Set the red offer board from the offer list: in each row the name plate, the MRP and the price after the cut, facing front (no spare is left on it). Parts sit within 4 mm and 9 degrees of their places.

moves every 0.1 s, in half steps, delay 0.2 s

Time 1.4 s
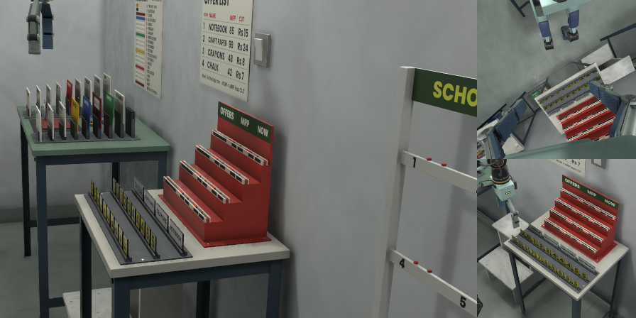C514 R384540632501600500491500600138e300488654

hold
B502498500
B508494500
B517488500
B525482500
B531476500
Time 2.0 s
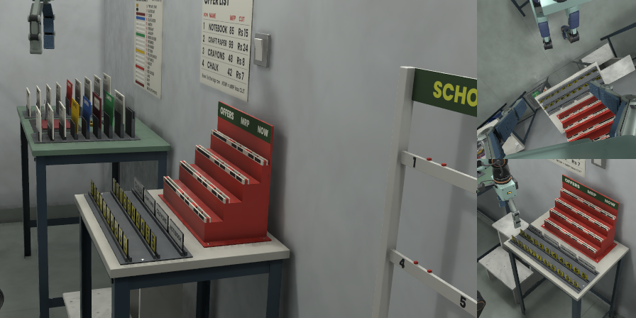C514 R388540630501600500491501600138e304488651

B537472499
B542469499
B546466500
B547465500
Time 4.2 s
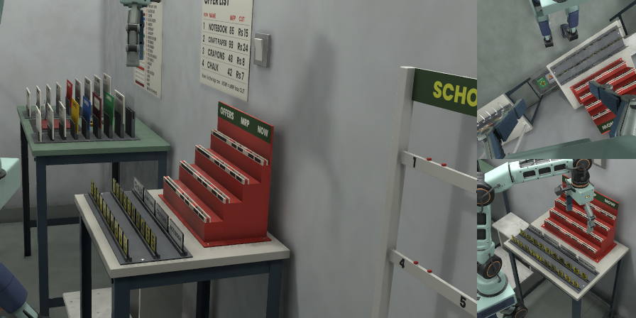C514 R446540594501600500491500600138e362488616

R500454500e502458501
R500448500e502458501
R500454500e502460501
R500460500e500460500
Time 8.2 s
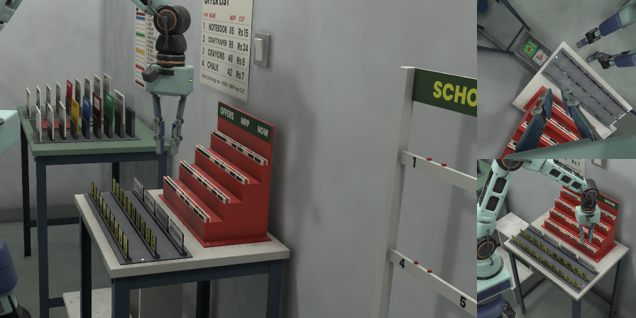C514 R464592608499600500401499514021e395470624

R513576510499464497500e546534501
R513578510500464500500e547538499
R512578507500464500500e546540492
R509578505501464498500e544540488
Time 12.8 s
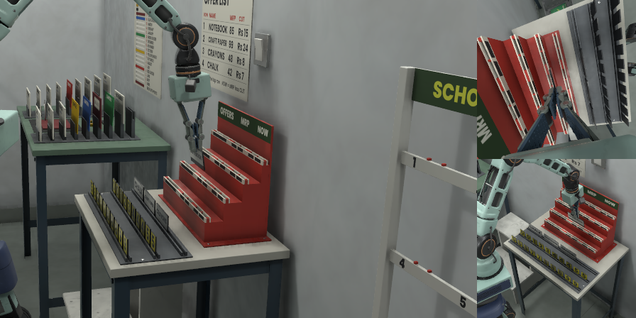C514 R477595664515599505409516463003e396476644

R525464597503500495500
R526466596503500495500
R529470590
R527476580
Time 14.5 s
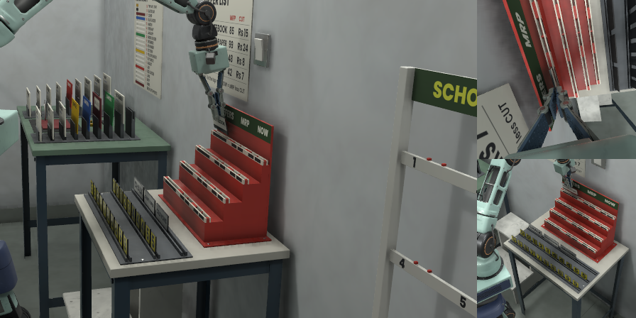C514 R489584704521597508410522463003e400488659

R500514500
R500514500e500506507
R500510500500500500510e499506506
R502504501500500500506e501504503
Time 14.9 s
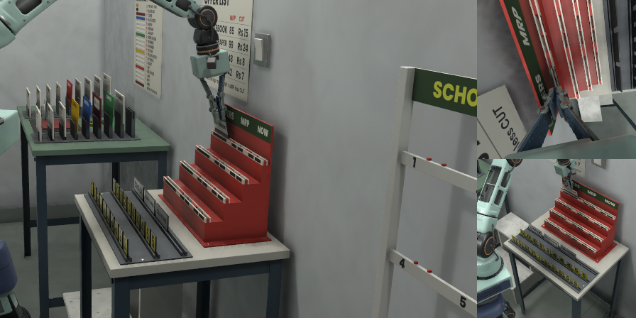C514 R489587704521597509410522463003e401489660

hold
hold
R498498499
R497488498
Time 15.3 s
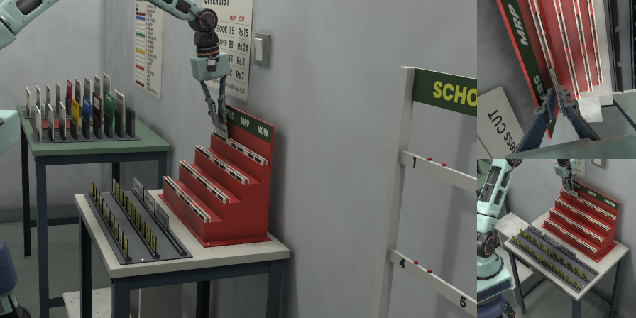C514 R489587704521597509410522463012e401489660

R495478497
R487476490
R476482482
R461494468
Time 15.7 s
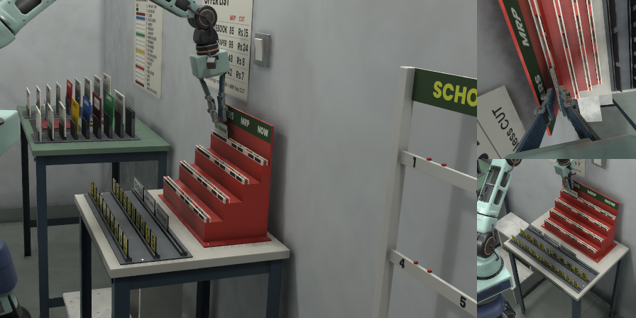C514 R488584703521597509410522463012e399487659

R446510453499500502509
R434526441499500506500
R431534435498500508500
R430538434496500507500
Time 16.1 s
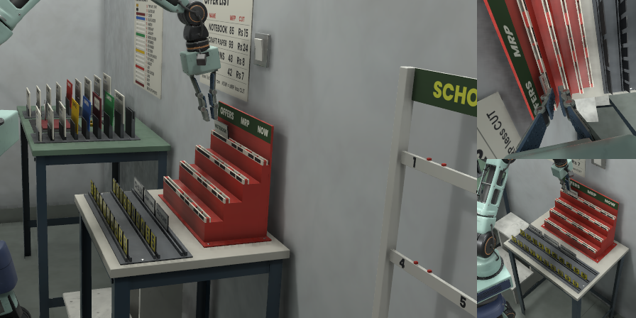C514 R479585695520598509410522463019e393478653

R430540434495500509500e476476482
R431542435494500510500e483484486
R432546433494500510500e488486484
R432546433494500510500
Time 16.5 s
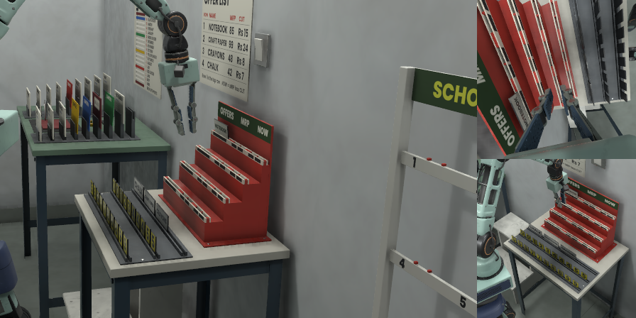C514 R464593680515599506409516462021e388472648

R431546435496500511500
R432548438496500511500
R433550436495500509500
R435550437495500509500
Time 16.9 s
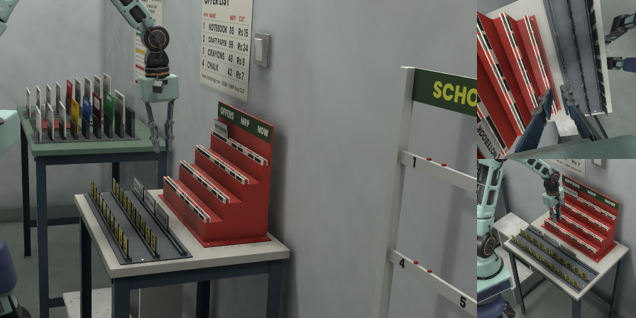C514 R450604665508600503408508462021e387470644

R434552439496500507500
R434554439497500505500
R437554441498502503500
R445552447
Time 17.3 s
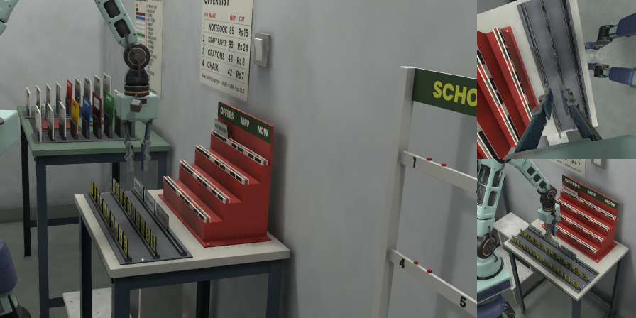C514 R436615651503600500408502462021e390470640

R456548456499500502500
R469538470
R481526485
R492516493
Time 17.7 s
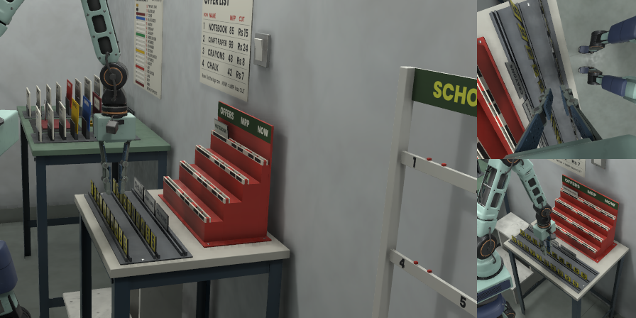C514 R425626640501600499407501462021e397473636

R498508499
hold
R500500500
hold
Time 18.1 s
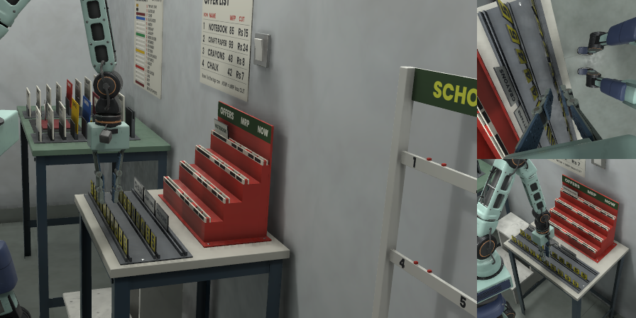C514 R423629639501600499407501462021e399475636

hold
R500508500
R502516501502500501500
R502526501
R502530501
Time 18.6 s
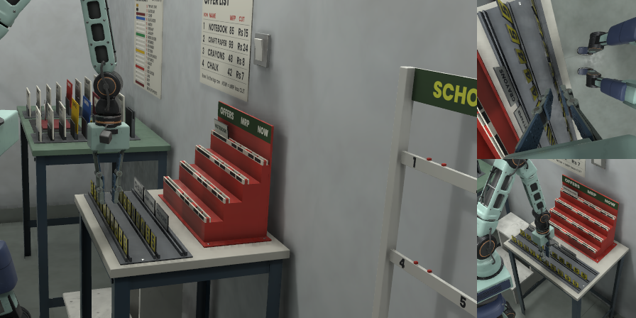C514 R423631639501600499407500462021e401476636

R500524500
R500514500
R500506500
hold
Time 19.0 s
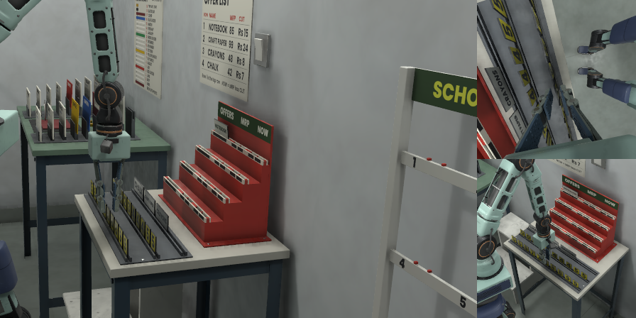C514 R424636639500600500407500462021e405480636

hold
R500500500500500500479
hold
hold
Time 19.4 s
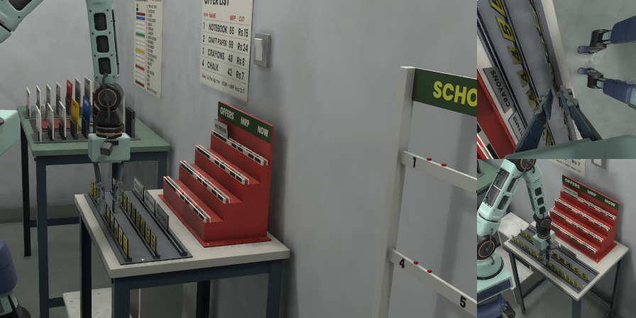C514 R424636639500600500407500462020e406480636

hold
hold
hold
R500498500
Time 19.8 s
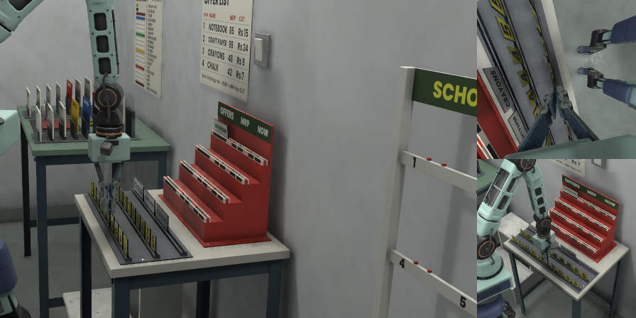C514 R424636639500600500407500462003e406480636

R500488500
R502476501
R512462507
R525454512e459472515
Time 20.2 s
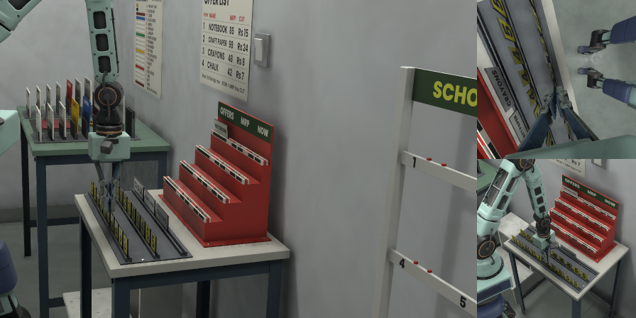C514 R424634639501600500407501462003e403478636

R545446522501500498500
R561440530500500496500
R575438534501500494500
R579442536502500492500
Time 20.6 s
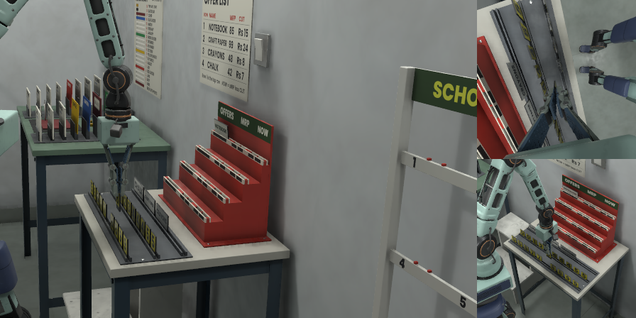C514 R433622644502600500407502462003e394472638

R580444537503500490500
R581444540504500489500
R582446538504500489500
R582448538504500489500
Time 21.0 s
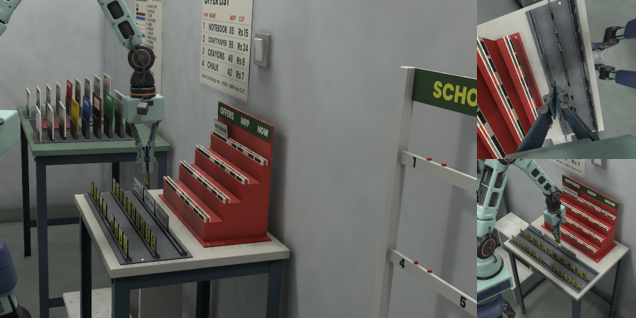C514 R450609652509600503408509462003e391470639

R584450539504500489500e505506512
R585450540503500490500e510510515
R584452542503500490500e515514513
R587452541503500490500e520518514
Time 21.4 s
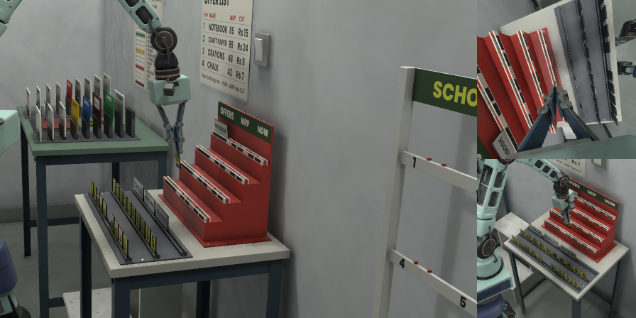C514 R468597661516599505409516463003e392472641

R587454541504500493500e528524516
R585458540503500495500
R581466535
R572474532
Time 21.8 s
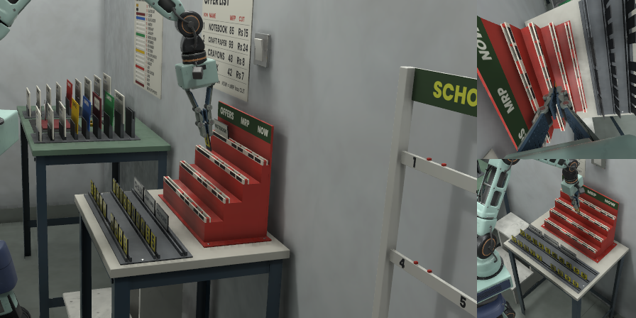C514 R486587671520598507410521463003e398477645

R553486524
R535494516
R517498507
R508500502
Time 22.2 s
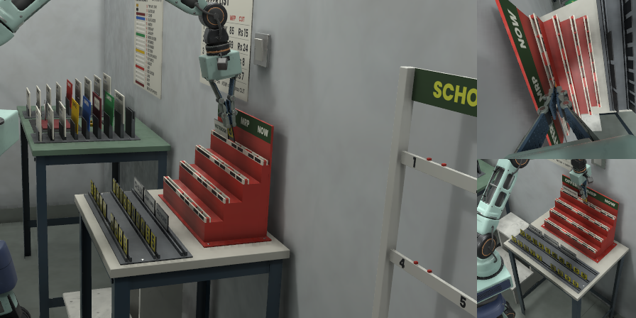C514 R498583676520598507410522463003e405484647

hold
hold
hold
R502506501
R504514500
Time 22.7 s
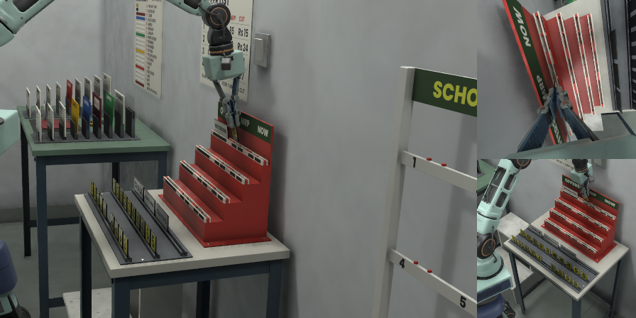C514 R499583677521597508410522463003e405485647

R504518500
R503516499
R500512500
R500510500499500502510
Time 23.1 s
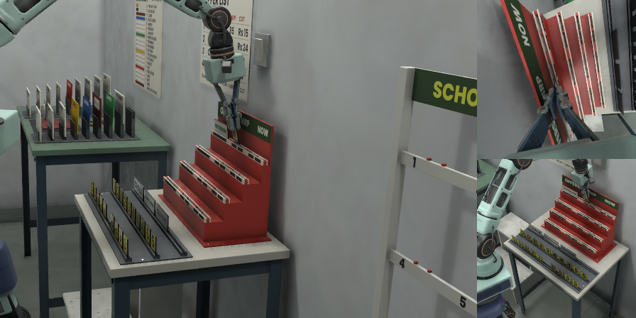C514 R500586677521597508410522463003e407487648

R500506500499500502506
hold
hold
R500496500
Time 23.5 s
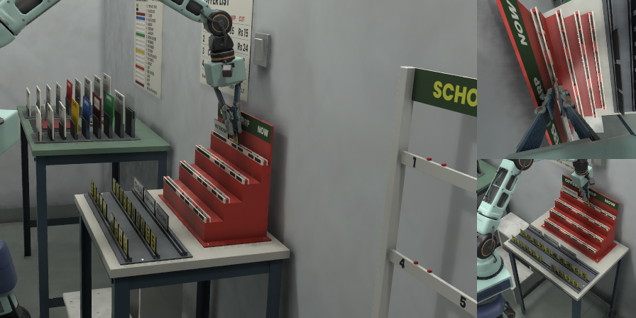C514 R500588677520598507410521463013e408488648

R498486499
R494476499
R480476502
R465484505
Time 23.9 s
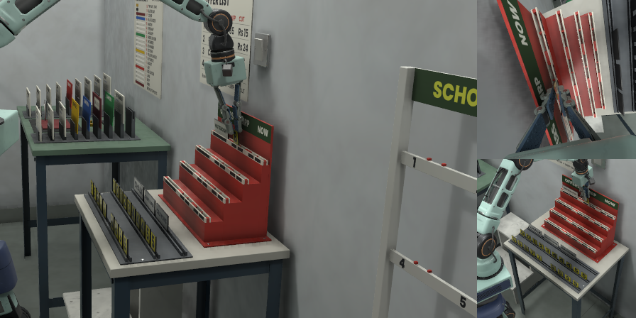C514 R500586677520598507410522463012e406486648

R440498512
R418512518501500503509
R406526522499500506500e451470513
R401534524496500507500
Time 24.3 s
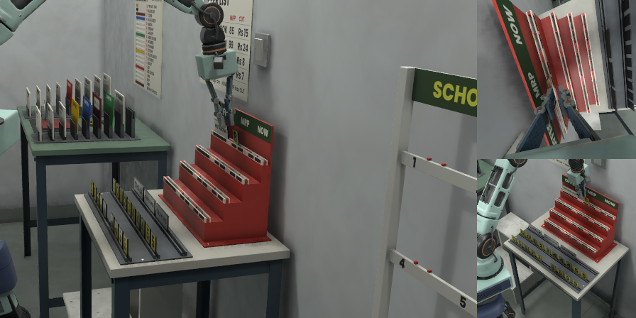C514 R490584678520598508410522463012e398479647

R398538524496500507500
R399540523497500510500
R399542523497500510500
R400544525497500510500
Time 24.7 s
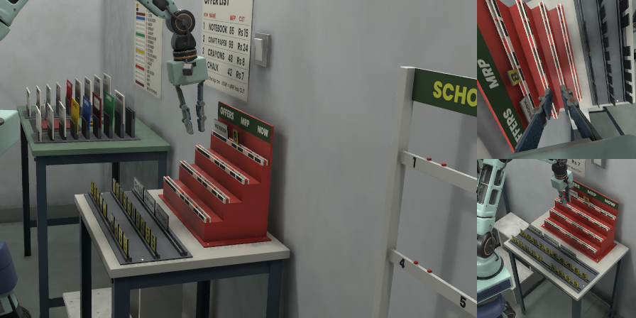C514 R468591683516599506409517463021e389474650

R400546525496498511500
R403546525496498511500e478502526
R404546523497500510500
R404548523497502510500
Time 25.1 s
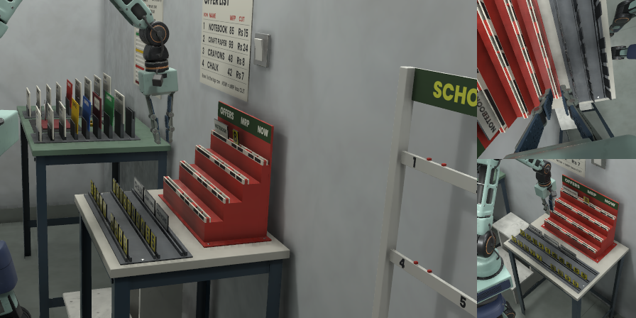C514 R446601688509600503408509462021e383473654

R404550523497500510500
R405552524498500508500
R405552524499500506500
R408552523
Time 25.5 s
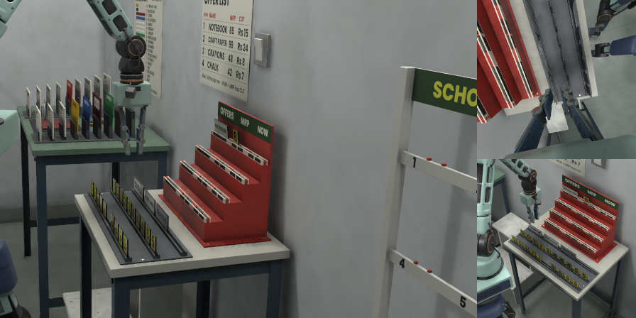C514 R425612692503600501408503462021e378474660

R416554521
R427550518e481522540
R449540512
R470530508
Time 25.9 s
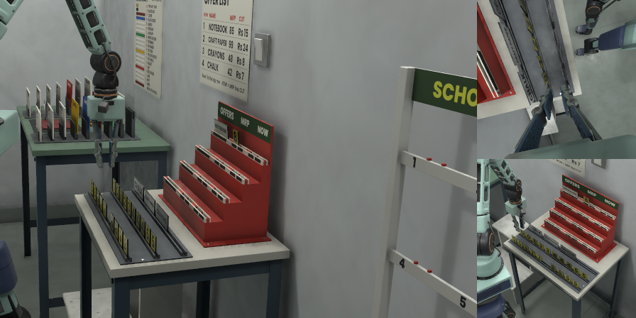C514 R406624697501600500407501462021e374478668

R487518502
R497508501
hold
hold
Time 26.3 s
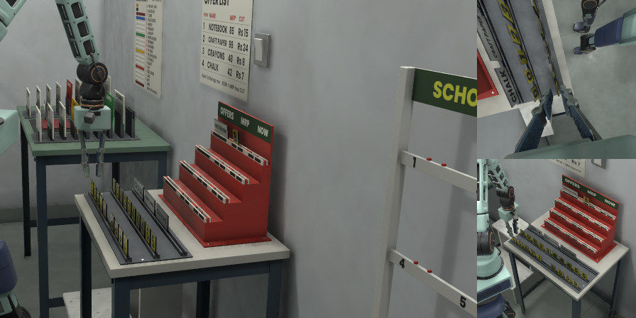C514 R400630698501600500407501462021e374480671

hold
R498506503
R497514505499500502500
R498524503
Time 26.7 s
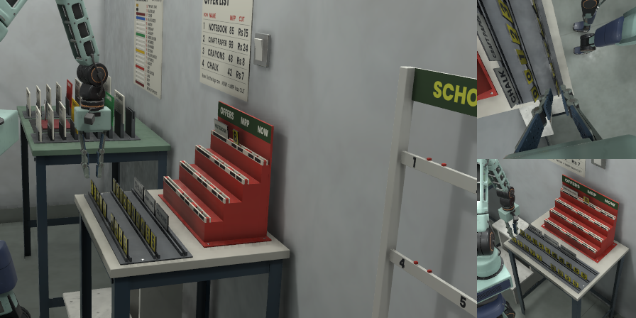C514 R400631699500600500407500462021e374481672

R499526502
R500520500
R500512500
R500506500
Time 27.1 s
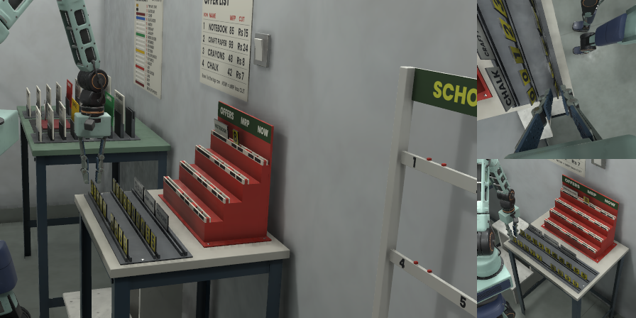C514 R399636699500600500407499462021e376484674

hold
hold
R500500500500500500479
hold
hold
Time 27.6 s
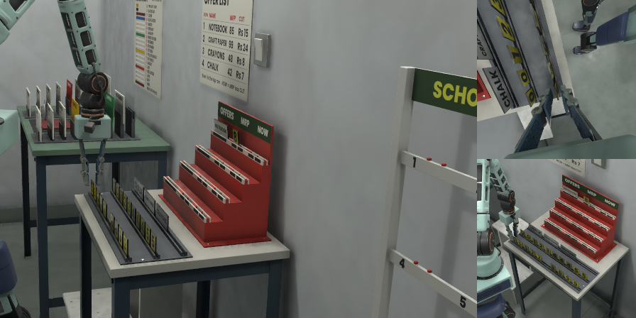C514 R399636699500600500407500462021e377485675

hold
hold
hold
R500492500
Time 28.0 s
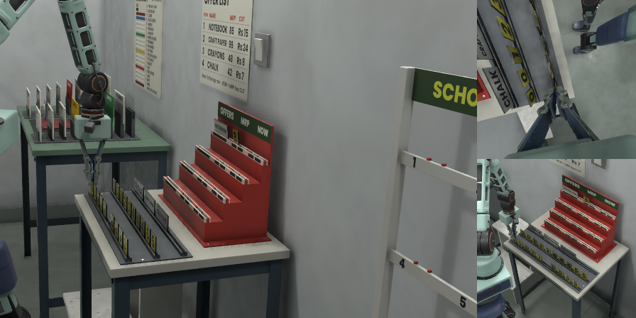C514 R399636699500600500407499462003e377485675

R500476500
R500458500
R501442498
R510440494
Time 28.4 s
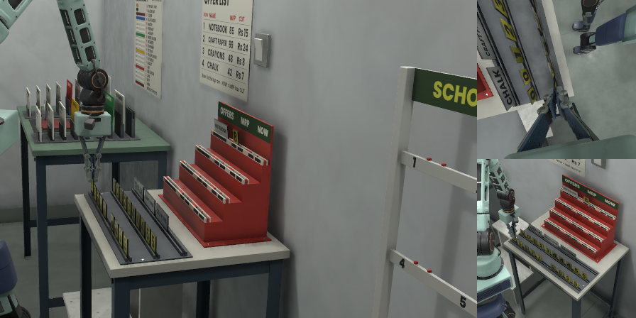C514 R399631699500600500407500462003e375481672

R525448489
R548452481501500498500
R569450473e505478464
R583450465500500496500e509482464
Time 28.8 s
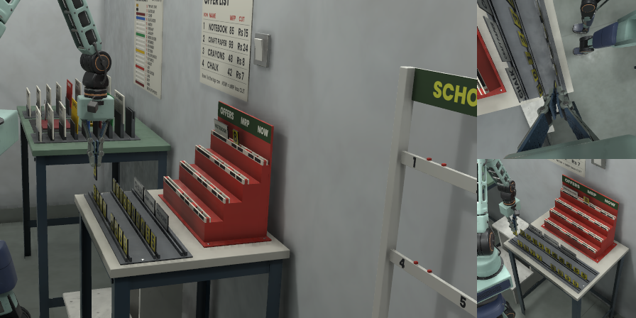C514 R405619697500600500407501462003e373474664

R591452462501500494500e515484462
R594454462502500492500
R595456460502500492500
R596456461503500490500
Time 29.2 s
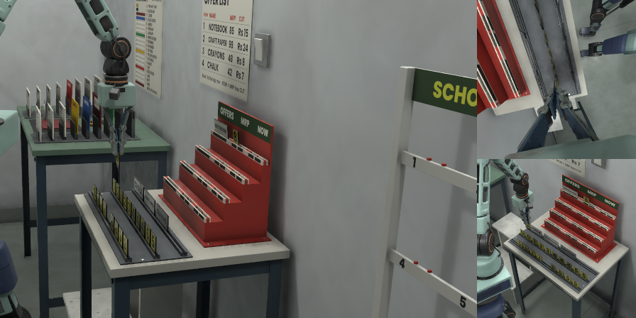C514 R424608689504600502408504462003e376471656

R595458463502500489500
R594460464502500489500
R599462465503500490500
R600464463503500490500
